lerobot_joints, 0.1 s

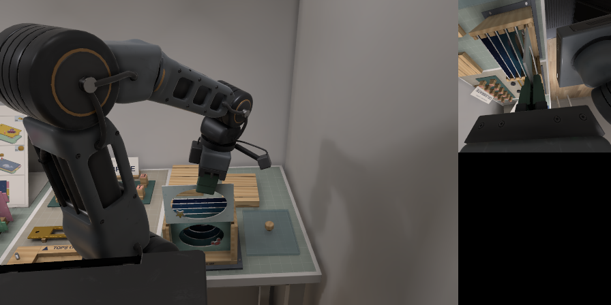R joints 39 -16 134 12 71 -132, 266 -121 222, 1 25 -97, -100 4 0, 2. Torso joints 516. Camera -345 -112 632, 88 -8 -48, -9 -100 0
{"j1.pos": 39.2, "j2.pos": -15.8, "j3.pos": 134.1, "j4.pos": 12.1, "j5.pos": 70.7, "j6.pos": -131.6, "grip.pos": 2, "t1.pos": 516.4}

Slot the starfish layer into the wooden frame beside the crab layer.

{"j1.pos": 39.2, "j2.pos": -14.3, "j3.pos": 135.6, "j4.pos": 12.1, "j5.pos": 67.8, "j6.pos": -132.0, "grip.pos": 0, "t1.pos": 516.4}
